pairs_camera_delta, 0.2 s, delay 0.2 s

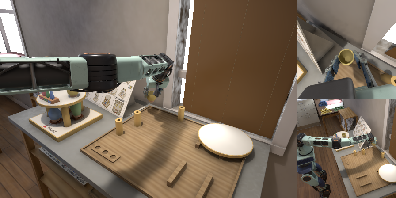R 18 -26 1008, -15 42 89, 98 -7 20, 52. Base. Camera 539, 2 -90 -44

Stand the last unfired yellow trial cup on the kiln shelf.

position x=+2 y=-88 z=-42 rotation rx=+0.0 ry=-0.2 rz=+0.1 grip=-9 | base forward=+0 left=+0 turn_left=+0.0
